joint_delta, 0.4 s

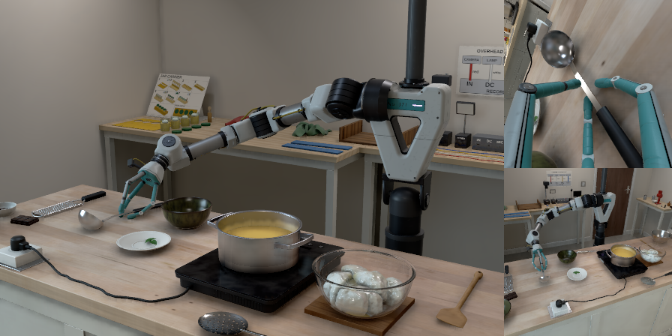R joints 132 117 -139 70 -49 37 -71, 444 -775 17, 82 -2 -58, -58 1 -82, 26, tips 0 -20 199, 17 9 199, -17 10 199. Torso joints 381. Base. Camera 1854 543 646, -83 -50 -25, -51 86 -1

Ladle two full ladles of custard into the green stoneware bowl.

R501500498500500500499485t500507500i493496500m507496500
